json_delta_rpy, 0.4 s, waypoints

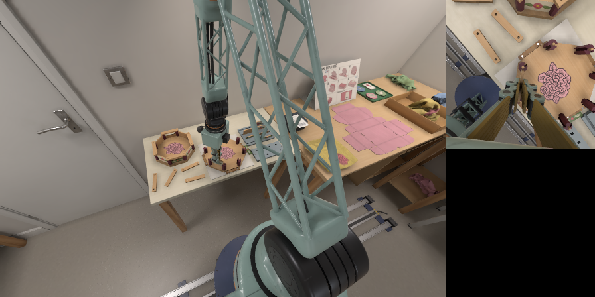R 536 31 89, -1 1 -100, 71 -71 -1, 5. Camera 52 183 807, 59 -23 -78, -36 -93 0

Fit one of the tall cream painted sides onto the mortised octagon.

{"arm": {"position": {"x": -0.7, "y": 0.2, "z": -23.2}, "rotation": {"roll": -0.2, "pitch": -0.4, "yaw": 0.1}, "grip": 0.00}}
